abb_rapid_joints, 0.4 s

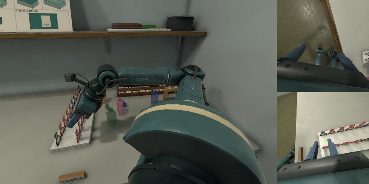R joints 84 94 -75 133 -87 55 4, 404 -283 115, 55 39 -74, 59 -80 1, 32. L joints 129 25 -113 69 124 -98 39, 520 169 247, 0 0 -100, 0 -100 0, 110. Torso joints 252. Base. Head -67 29. Camera 65 -83 407, 34 -80 -49, -92 -39 0
T_ROB_R: MoveAbsJ [84.3,93.7,-74.9,133.1,-86.6,54.5,4.0], vmax, fine, tool0;
T_ROB_R: g_MoveTo 31.6;
T_ROB_L: MoveAbsJ [128.7,24.9,-113.4,68.9,124.0,-98.0,39.2], vmax, fine, tool0;
T_ROB_L: g_MoveTo 110.0;
Set_torso [252.3];
Set_base [0.0,0.0,0.0];
Set_head [-66.8,29.2];

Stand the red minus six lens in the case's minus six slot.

T_ROB_R: MoveAbsJ [81.2,94.6,-77.5,133.8,-90.1,50.1,3.7], vmax, fine, tool0;
Set_base [-0.2,0.1,0.0];
